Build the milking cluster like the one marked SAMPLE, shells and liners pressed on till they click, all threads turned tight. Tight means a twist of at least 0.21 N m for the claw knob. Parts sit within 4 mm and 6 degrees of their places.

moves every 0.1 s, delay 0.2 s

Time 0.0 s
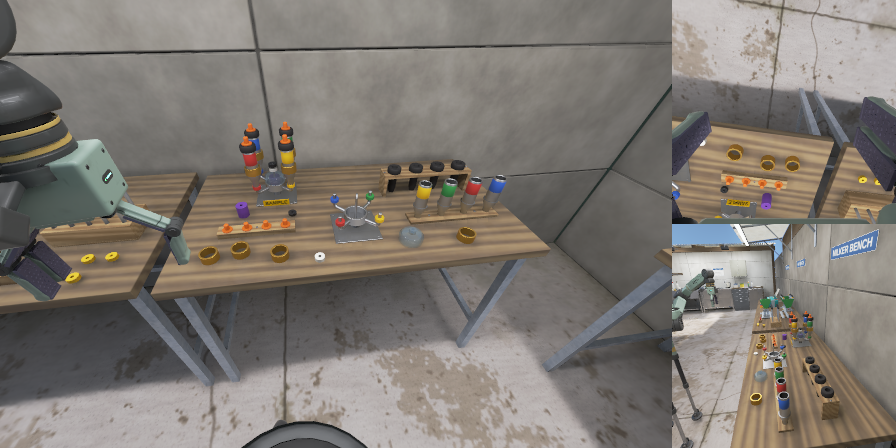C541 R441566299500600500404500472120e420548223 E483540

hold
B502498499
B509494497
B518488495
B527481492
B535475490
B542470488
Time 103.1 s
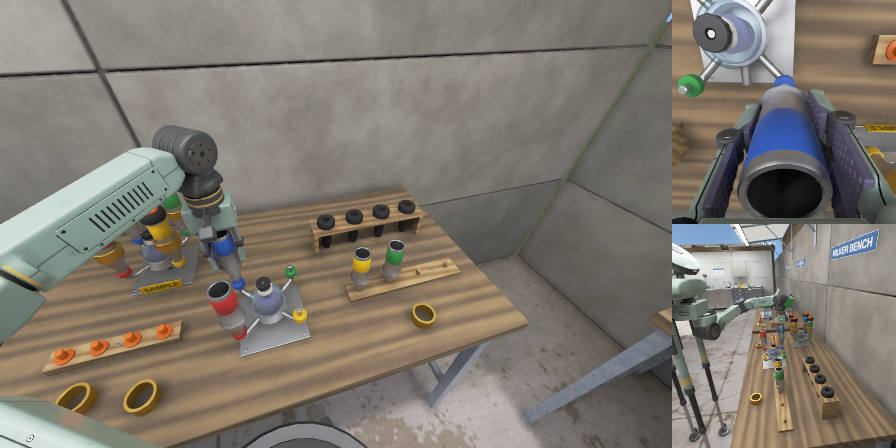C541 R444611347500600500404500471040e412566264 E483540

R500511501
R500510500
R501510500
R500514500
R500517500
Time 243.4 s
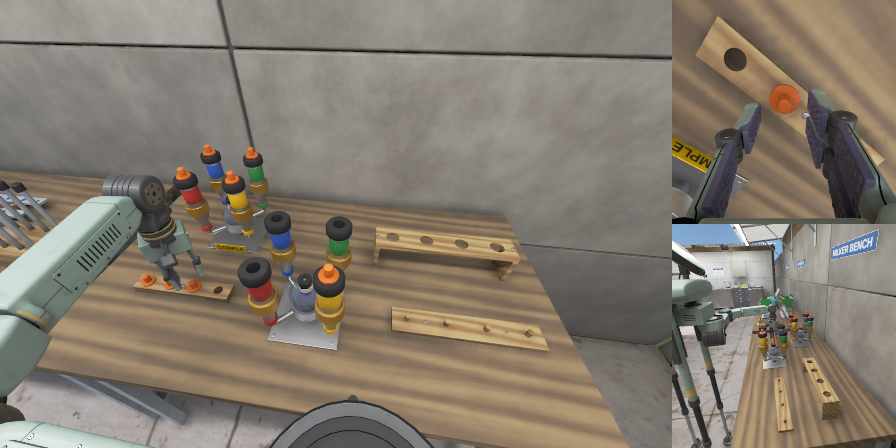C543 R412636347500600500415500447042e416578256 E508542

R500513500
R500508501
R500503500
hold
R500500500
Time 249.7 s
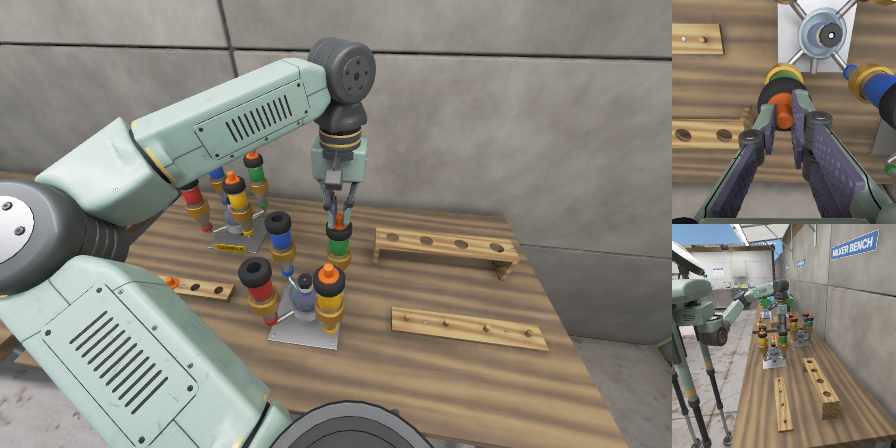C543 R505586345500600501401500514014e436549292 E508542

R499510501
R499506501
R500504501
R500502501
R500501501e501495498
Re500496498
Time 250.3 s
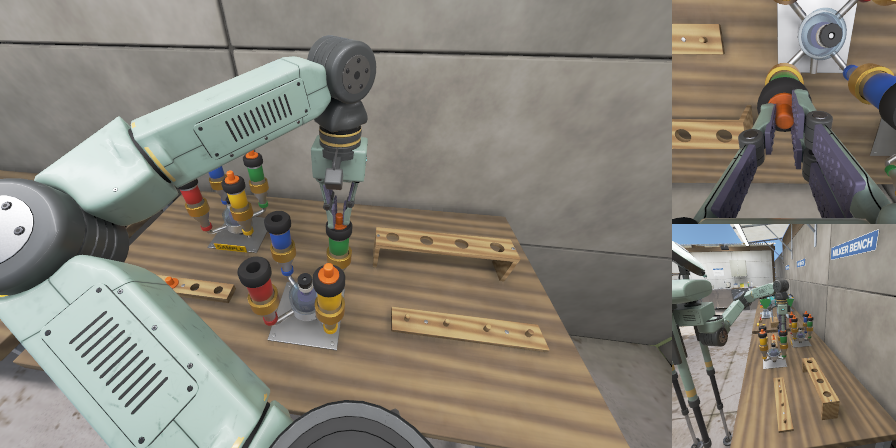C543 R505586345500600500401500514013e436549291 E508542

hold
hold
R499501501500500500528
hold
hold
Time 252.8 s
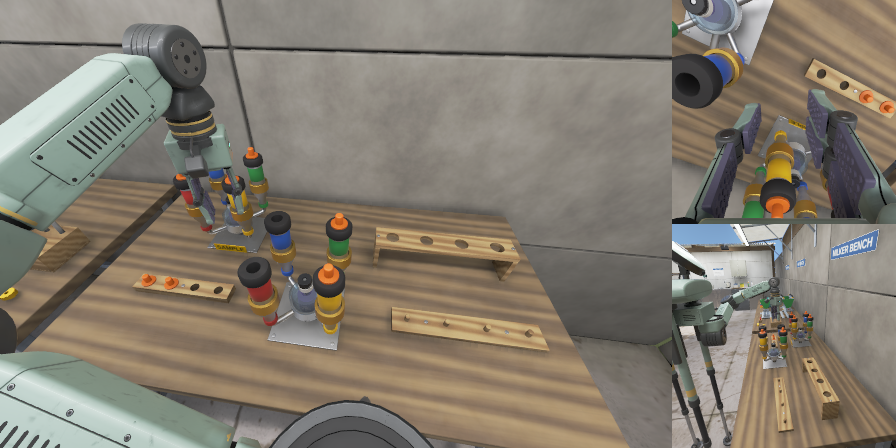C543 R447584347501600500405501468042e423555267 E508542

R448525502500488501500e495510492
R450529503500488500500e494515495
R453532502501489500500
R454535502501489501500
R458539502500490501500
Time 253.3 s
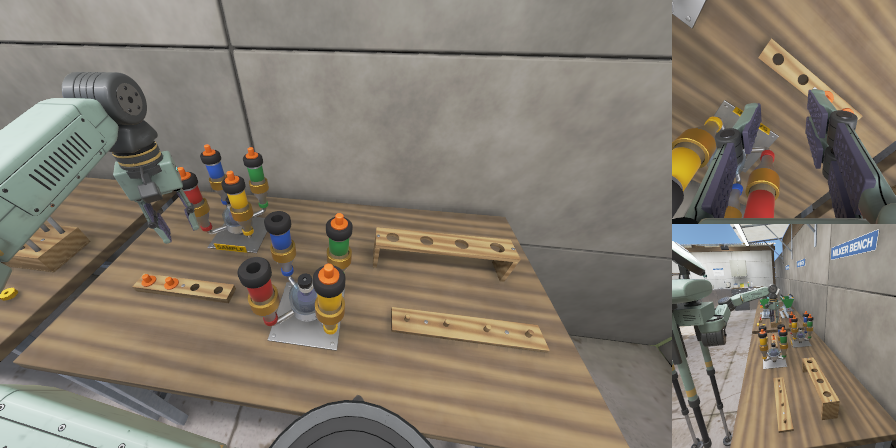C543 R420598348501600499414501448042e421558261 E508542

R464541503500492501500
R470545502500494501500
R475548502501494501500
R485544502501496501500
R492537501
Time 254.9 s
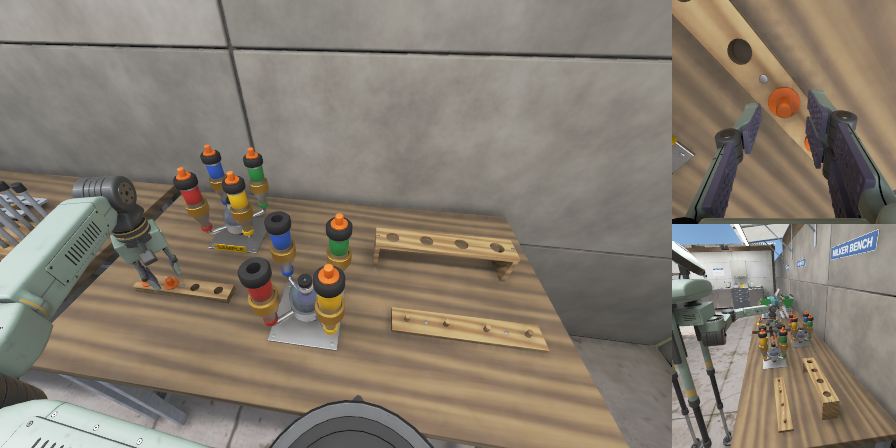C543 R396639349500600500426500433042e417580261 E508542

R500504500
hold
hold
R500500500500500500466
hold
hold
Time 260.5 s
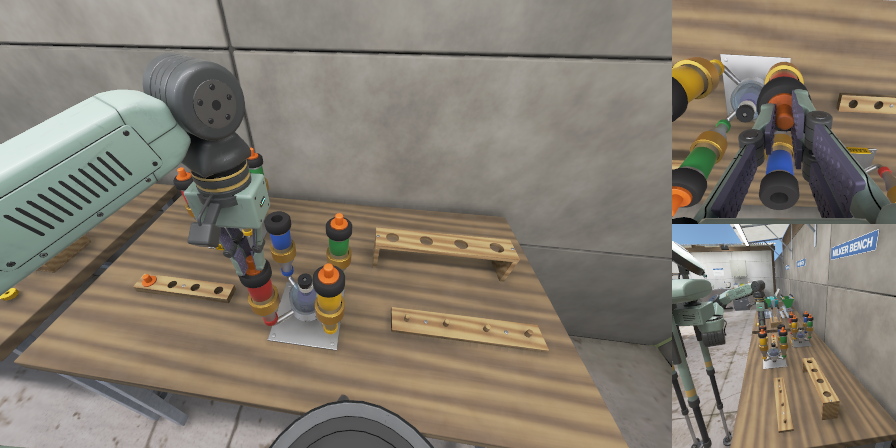C543 R469586318500600501400499510013e421554247 E508542

R500510500
R500506500
R500504500
R500502500
R500501500
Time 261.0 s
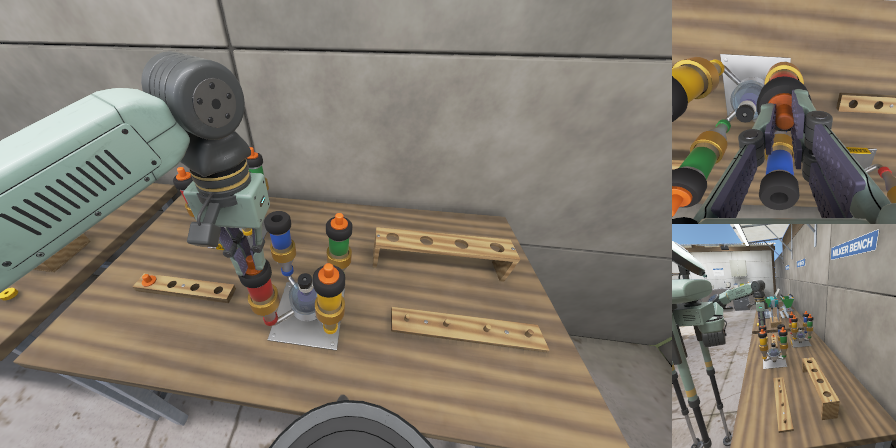C543 R469586318500600501400500510013e421553246 E508542

hold
hold
R500501500499500500529
hold
hold
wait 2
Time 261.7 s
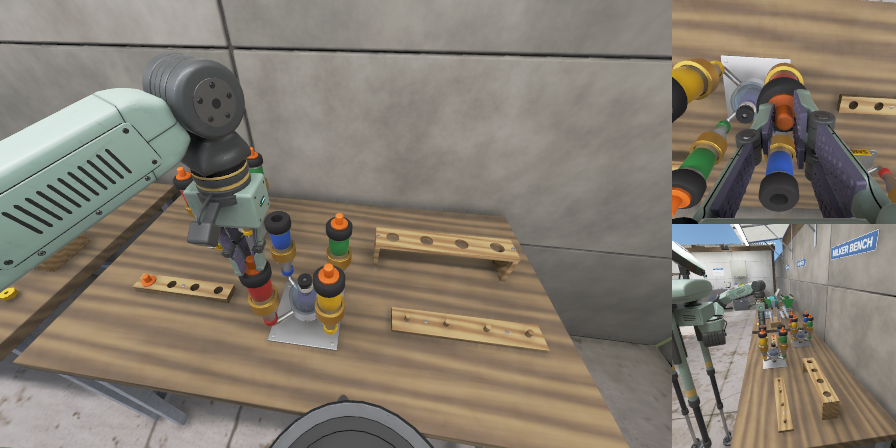C543 R469586317500600500400500509020e422553246 E508542

hold
hold
hold
R499496500
R499490500
R495484502500498500500
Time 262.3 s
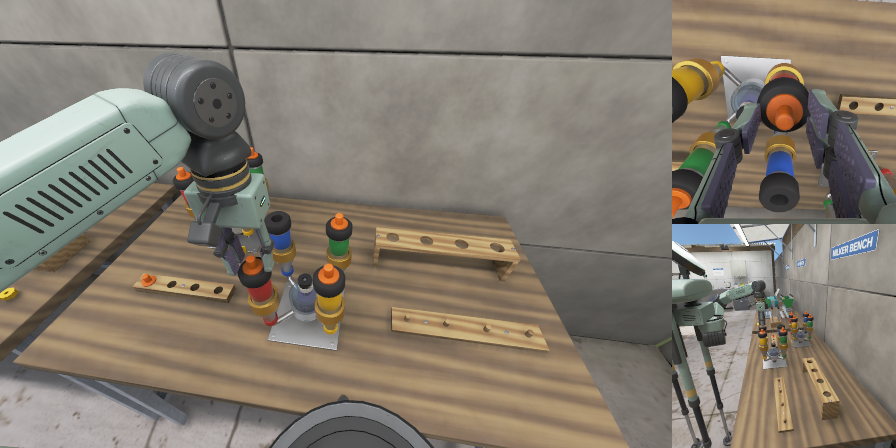C543 R469586317500600500400500510043e422553246 E508542

R489480504500496500500
R480482508500493500500e504491497
R470491511500489500500e502495496
R461502514500486500500e499502496
R456513517500485500500e497507497
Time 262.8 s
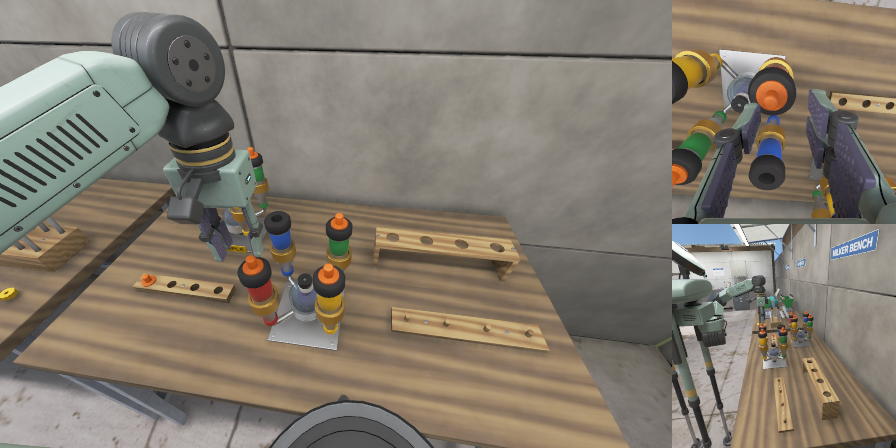C543 R464578319500600500400500504043e423549246 E508542

R453520518500484500500e496510498
R454524517500484501500e496510500
R455528517501484501500
R456529517501484501500
R457530516500485501500
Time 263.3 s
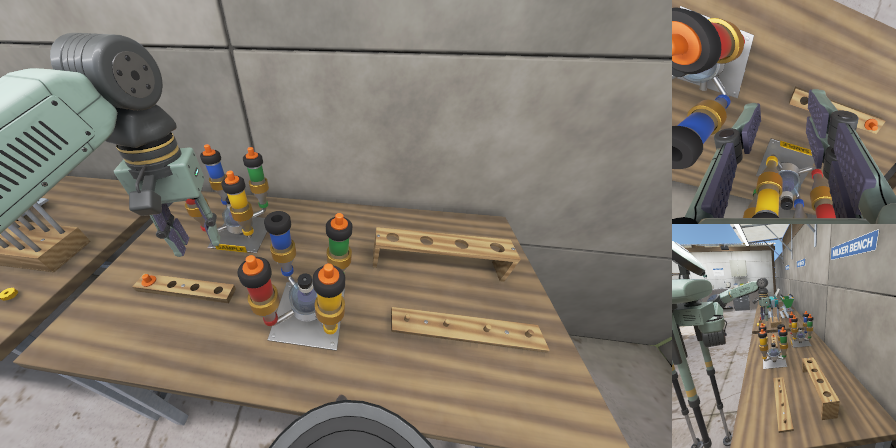C543 R442585328501600499403500477043e422553245 E508542

R457531516500485501500
R458531516501485501500
R458532517501485501500
R458532517501485501500
R459533517501486501500
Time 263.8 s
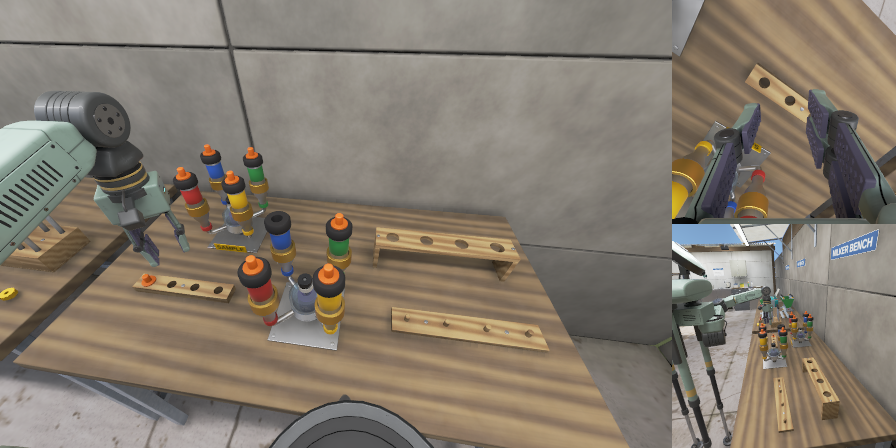C543 R419600336500600499413500451043e419560249 E508542

R459533516501486501500
R459533516501486501500
R460533516500486501500
R461535516500486501500
R467532514501488501500
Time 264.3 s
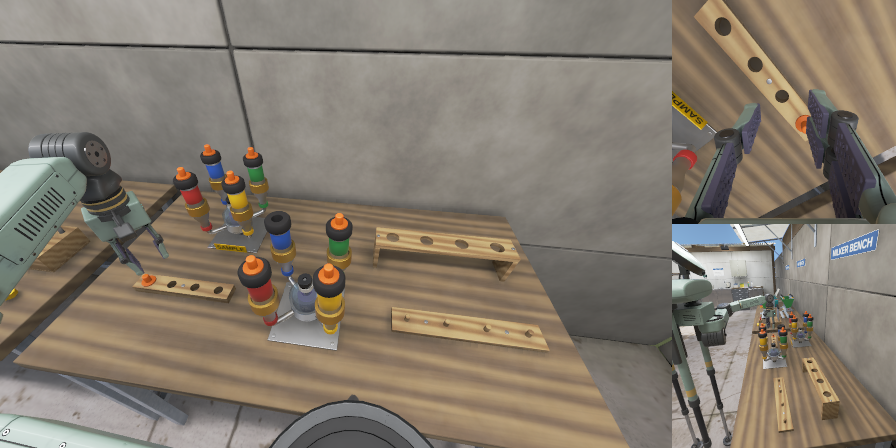C543 R397617345500600500429500430043e418569258 E508542

R473527511501490501500
R481521507501493501500
R489515505
R495510503500498501500
hold
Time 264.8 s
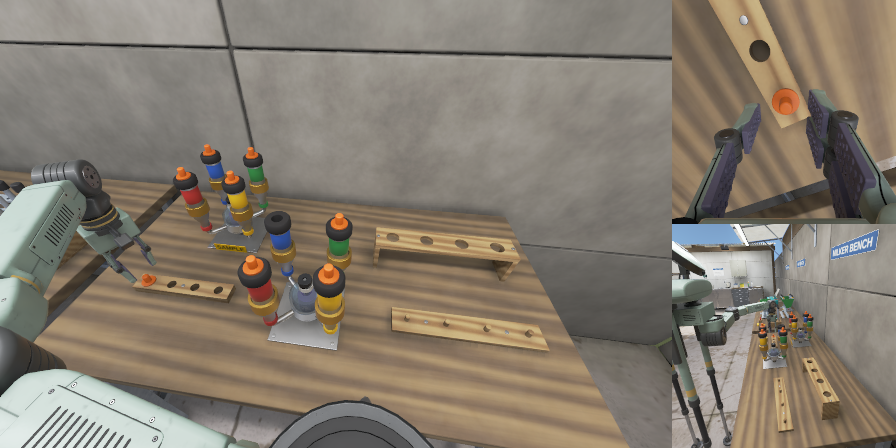C543 R381632351500600500444500417043e419577269 E508542

hold
hold
R500505500
R500511500501501500500
R500516500
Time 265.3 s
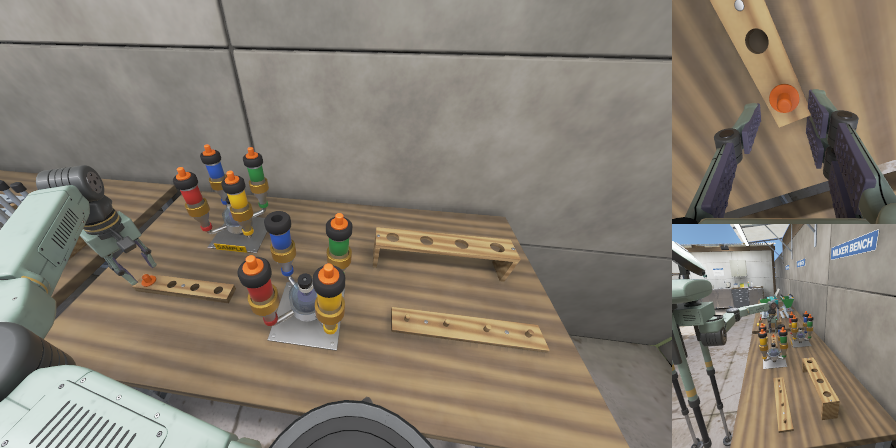C543 R380635351500600500446499416043e419578270 E508542

R499517499
R500514500
R500508500
R500503500
R500501500
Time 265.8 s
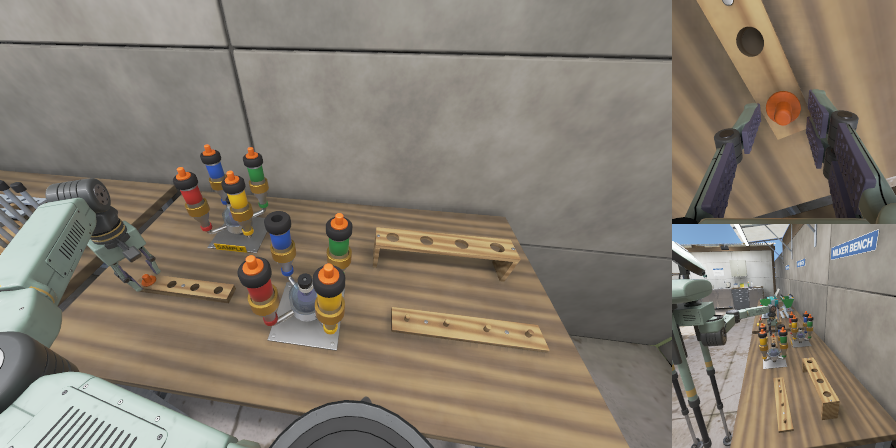C543 R380642351500600500445500416043e419582269 E508542

hold
hold
R500500500500500500465
hold
hold
hold
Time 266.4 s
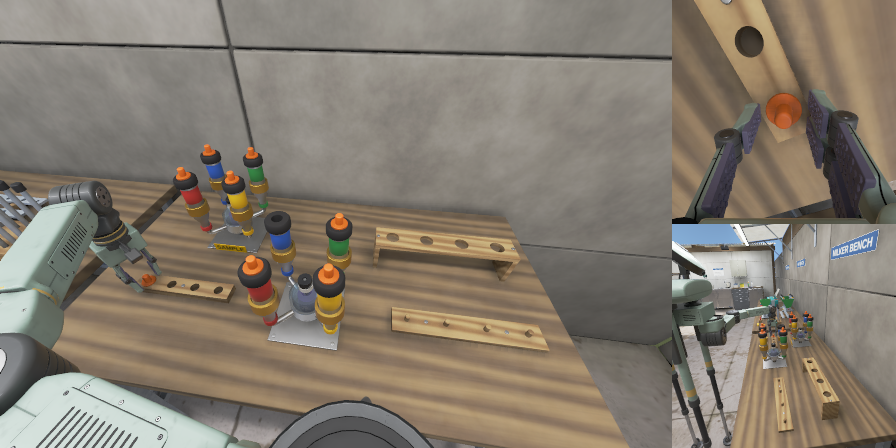C543 R380643351500600500445500417041e418582269 E508542

hold
hold
hold
hold
hold
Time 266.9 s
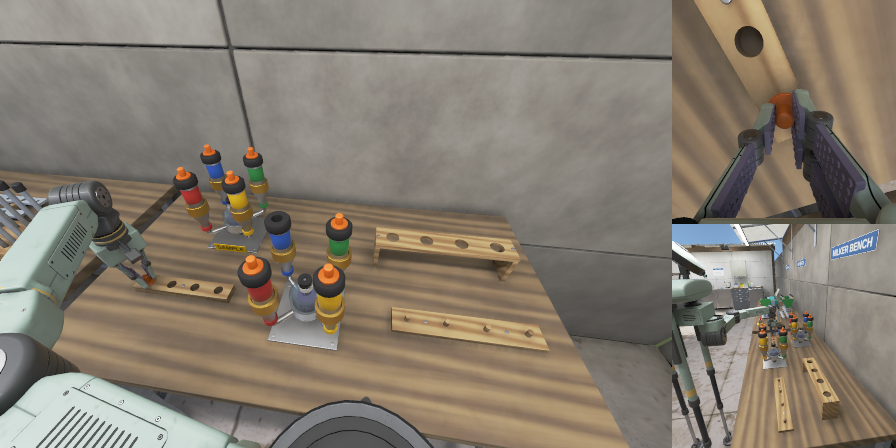C543 R380643351500600500445500416014e418582269 E508542

hold
R500496500
R500489500
R502478500
R504465500500501500500
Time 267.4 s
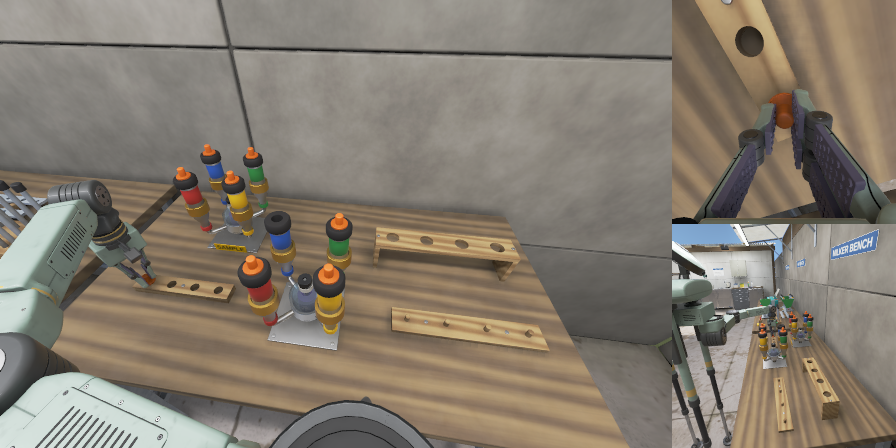C543 R380643351500600500445500417014e418582269 E508542

R510456500500503500500
R520454500500506499500
R529456499499510499500
R537458499499512500500
R540462499500513500500
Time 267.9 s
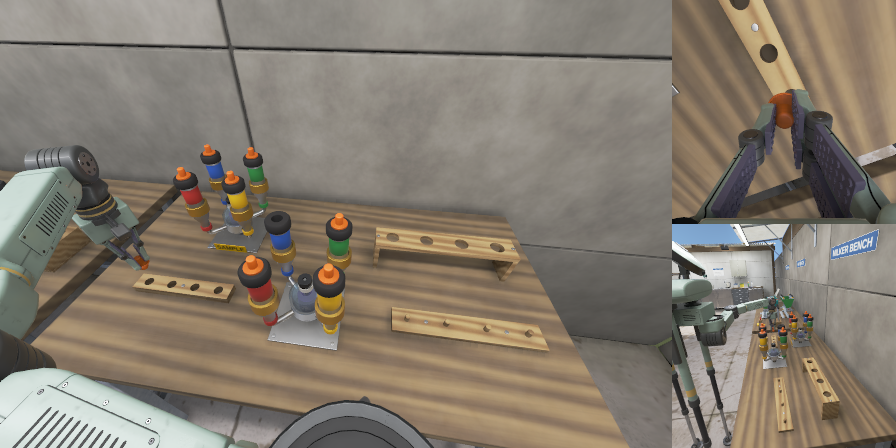C543 R386622351500600501440501420014e419573268 E508542

R543465499500514499500
R545467499499515499500
R546470499499515499500
R547472499500515499500
R548472500500516499500
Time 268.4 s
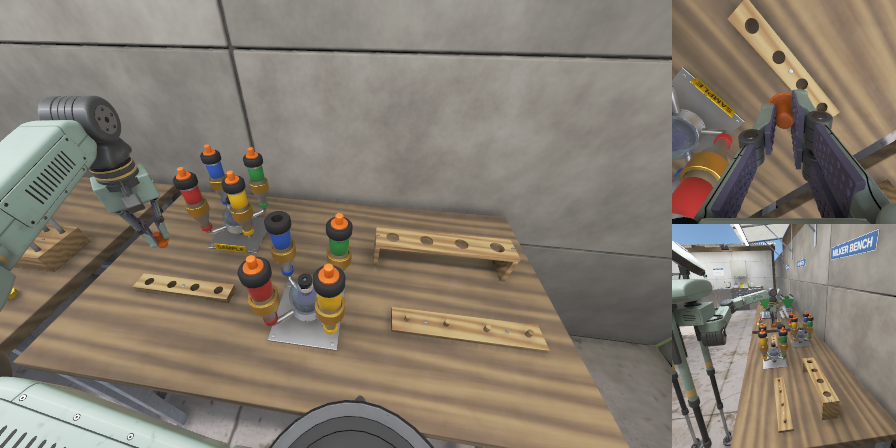C543 R408603351499600500422500438014e420562263 E508542

R549473499499516499500
R551473500499517499500
R551475499500517499500
R551476499500517499500
R551476499500517500500e509485511
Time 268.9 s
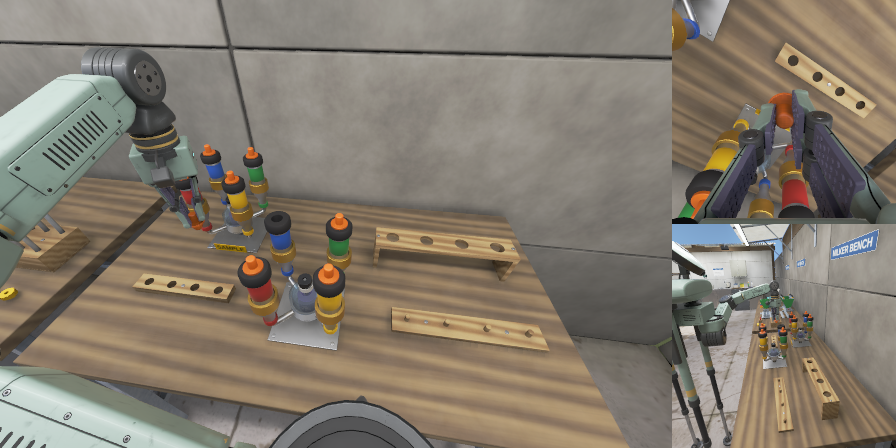C543 R434588350500600500407500463014e423555264 E508542

R552478500500517500500e510485513
R552481500499516499500e510490517
R549485499499516499500e508498522
R542492499500514499500
R534501499500511499500
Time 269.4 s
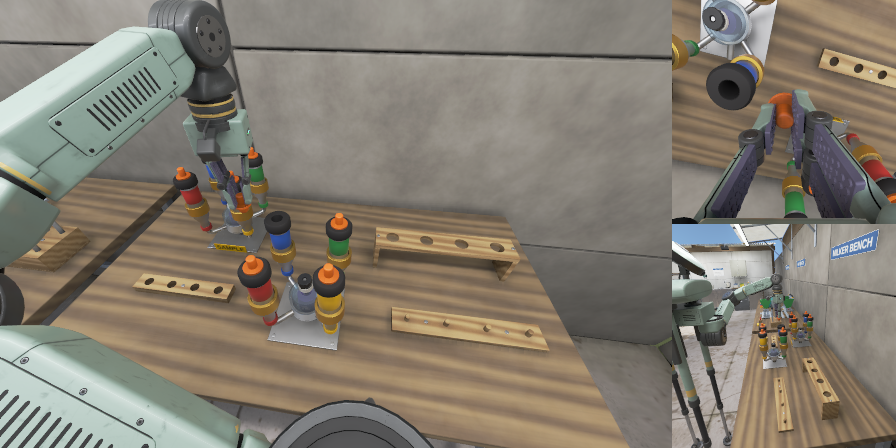C543 R461577349500600500400500492014e427548271 E508542

R522507500500507500500
R511510500500504500500
R504509500
hold
hold
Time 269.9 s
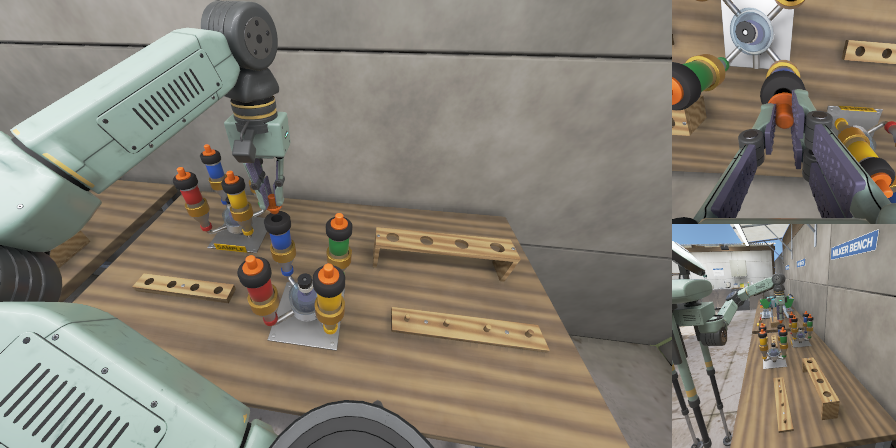C543 R474578349500600500400500508014e429549277 E508542

hold
R500503501
R500507501
R500509500
R500509500
R500509500
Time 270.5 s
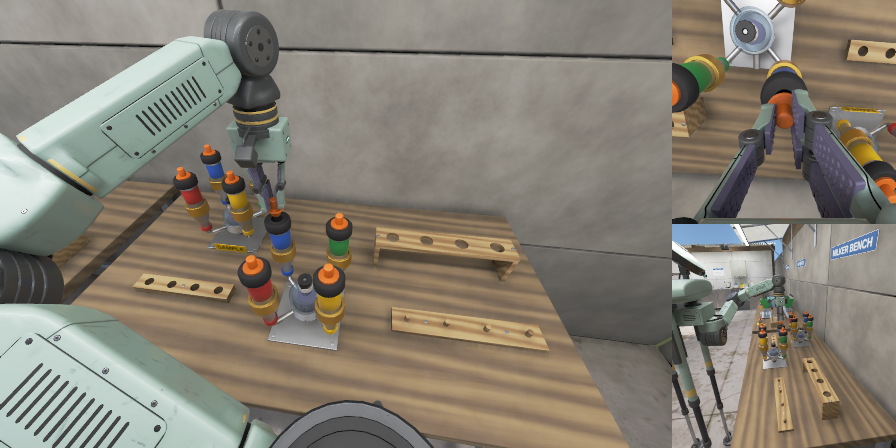C543 R474580349500600500400500507014e429550277 E508542

R500510500
R500510500
R500510500
R500512500
R499514500
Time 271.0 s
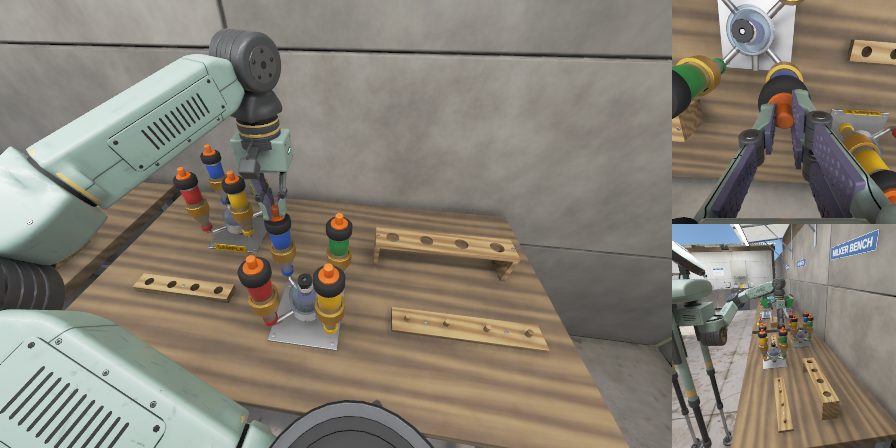C543 R474585349500600500400500507014e428553277 E508542

R499514500
R499514501
hold
hold
R499510501
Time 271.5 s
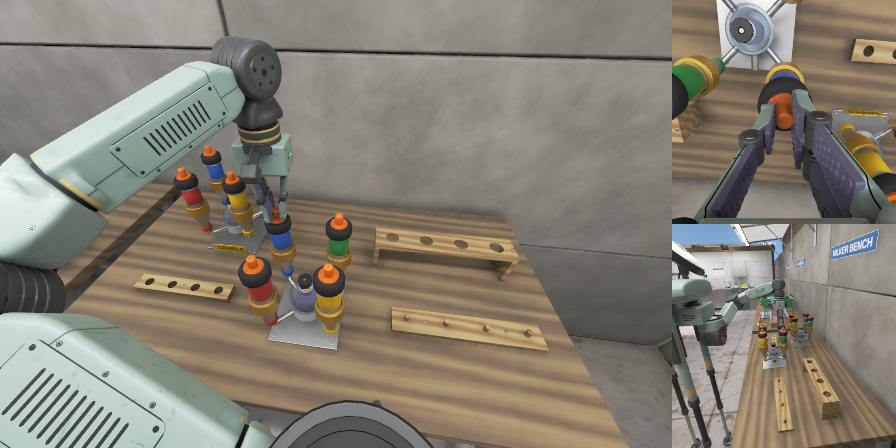C543 R474586350500600501400500507013e427554278 E508542

R499506500
R499504500
R499502500
R499501500
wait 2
R499501500499500500540
R499501500499500500540
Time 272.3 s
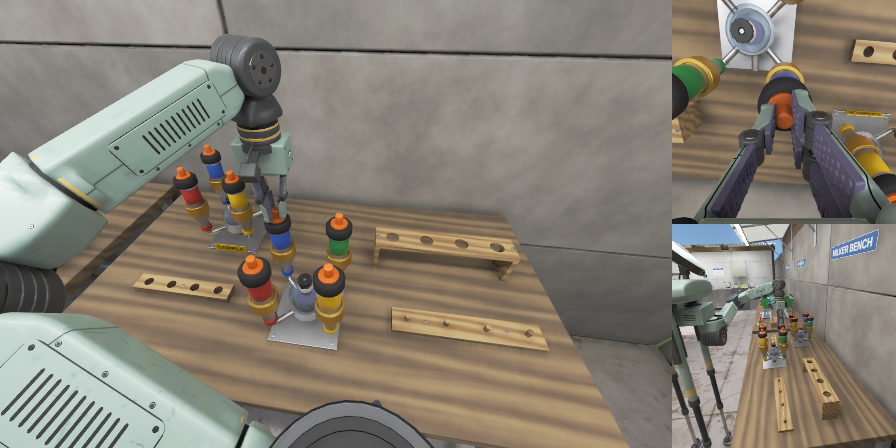C543 R474586349500600501400500507013e427553277 E508542

R500501501500500500540
R501500500500500500540
R500500500500500500540
R500500500500500500540
R500500500500500500540
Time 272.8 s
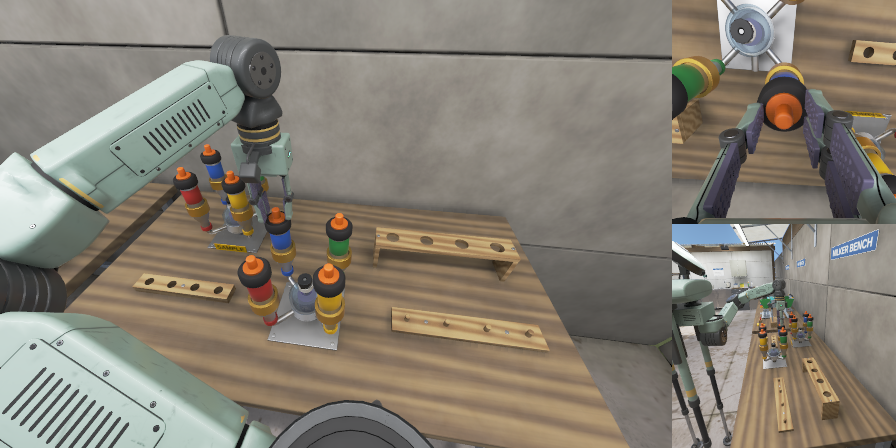C543 R474586349500600500400500507042e427554277 E508542

R500500500500500500535
hold
hold
hold
hold
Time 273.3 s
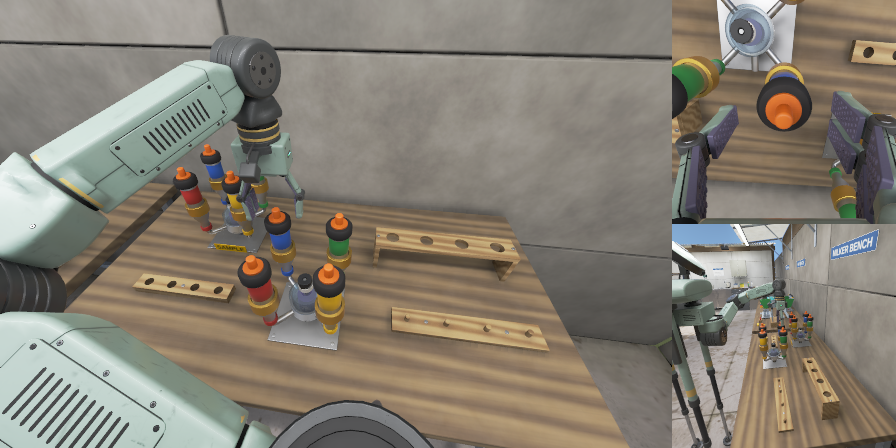C543 R474586349500600500400500507086e427554277 E508542

R501497500
R502490499
R507481495
R515474488500501500500e507482497
R525473480
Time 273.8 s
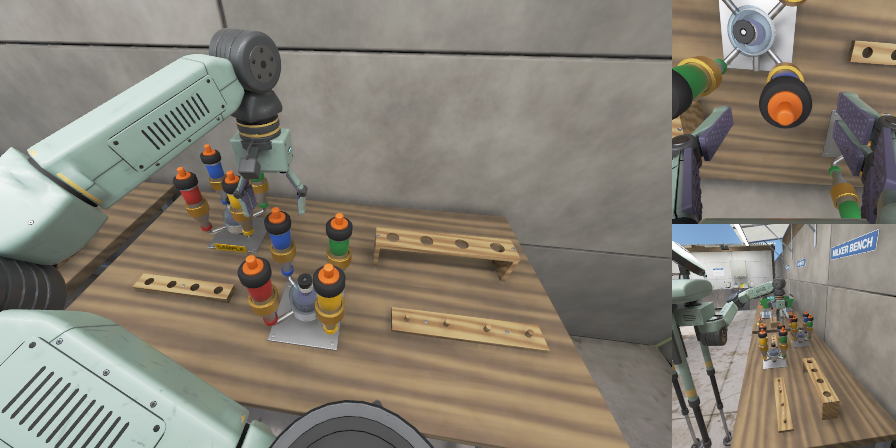C543 R474583349500600500400500507090e428553277 E508542

R534477473500501500500e506488500
R541483468e505494504
R543488467e505496507
R544492466499501500500e507494509
R544495465499502499500e509493511
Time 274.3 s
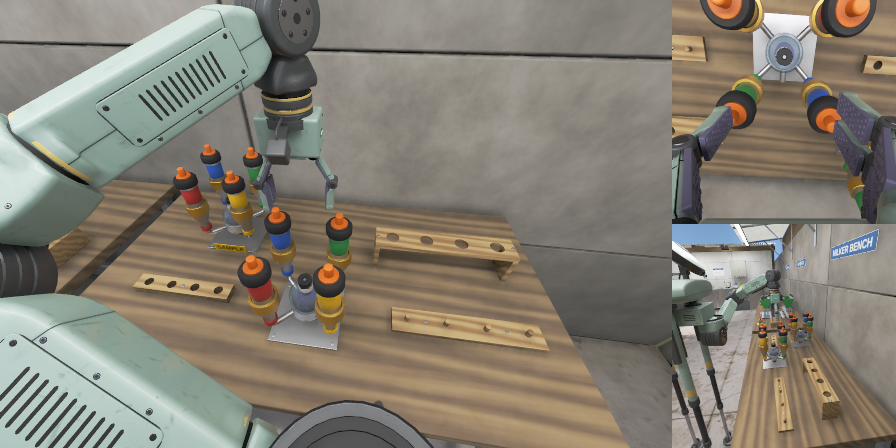C543 R490572336500600501400500509090e431545277 E508542

R544498465499502499500e510492512
R545499465e512491514
R545499466499501499500e515489515
R544499466e519493524
R545499465499502499500e522490524
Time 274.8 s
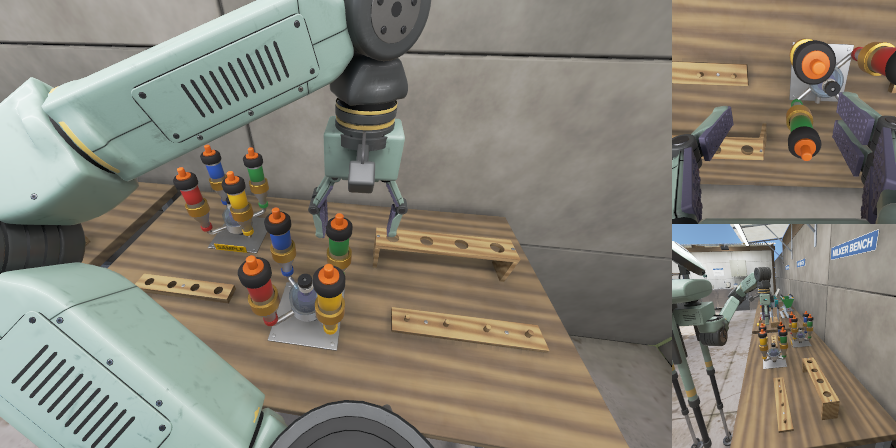C543 R513570318500600501401500511090e436541282 E508542

R544500466e525490525
R540499469e528496531
R534499474500501499500e528501534
R525500481e523500524
R517501487e516500515
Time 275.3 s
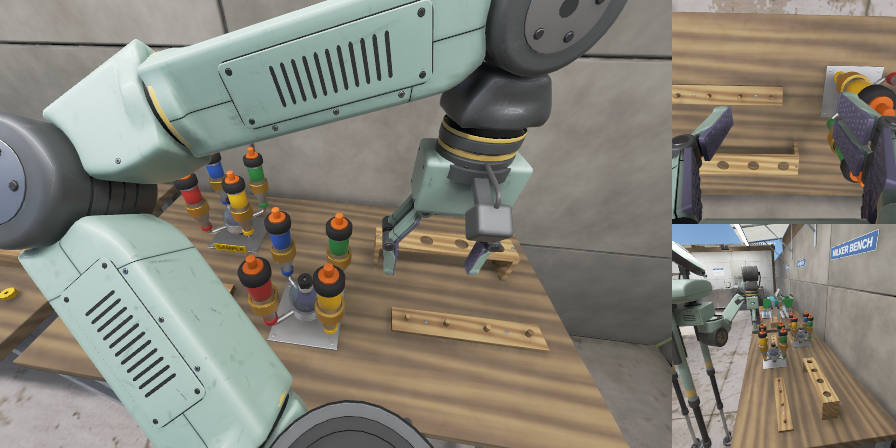C543 R535569301500600500401500513090e448536295 E508542

R509501492e509501509
hold
R501500500
hold
hold
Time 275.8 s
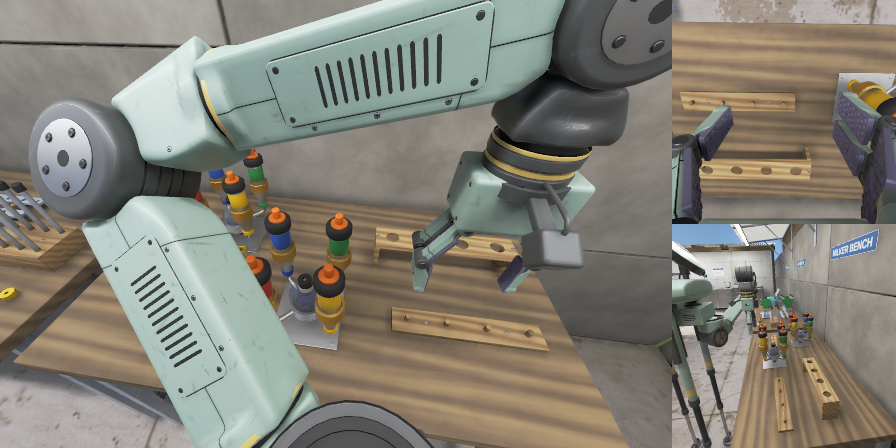C543 R541569296500600500401500514090e456536302 E508542

hold
hold
hold
hold
hold
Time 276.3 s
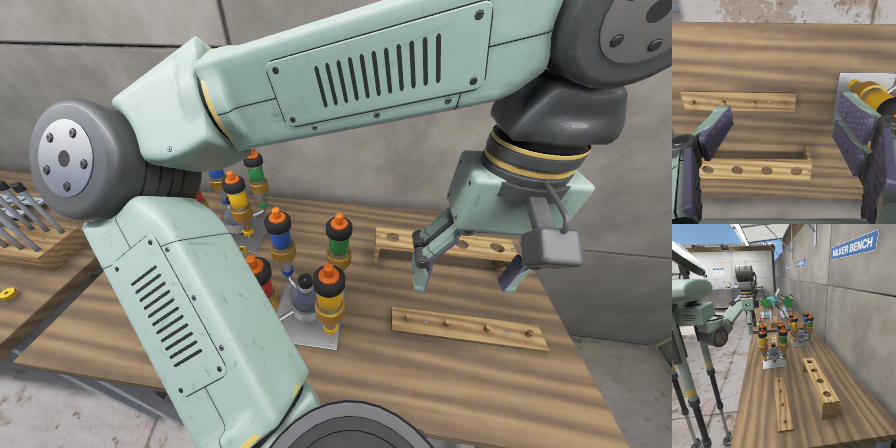C543 R541569296500600500401500514090e455536302 E508542

hold
hold
hold
hold
hold
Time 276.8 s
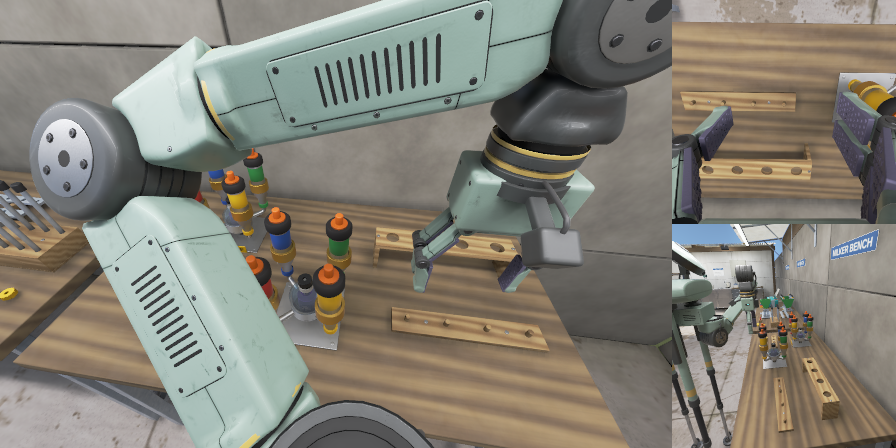C543 R541569296500600500401500514090e455536302 E508542

done
